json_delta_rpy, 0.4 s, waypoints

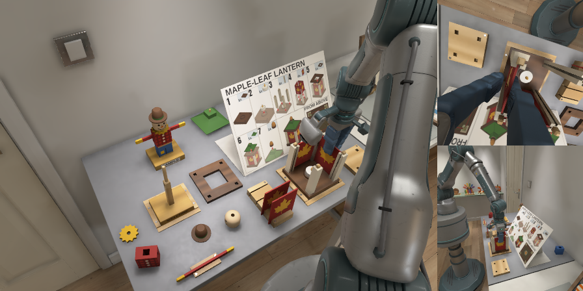R 366 -438 116, 0 1 -100, 12 99 1, 14. Base. Camera 39 240 852, 54 -41 -73, -61 -79 -1

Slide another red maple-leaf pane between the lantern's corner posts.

{"arm": {"position": {"x": 1.4, "y": 2.3, "z": 12.2}}, "base": {"forward": 0.1, "left": 0.2, "turn_left": 0.0}}
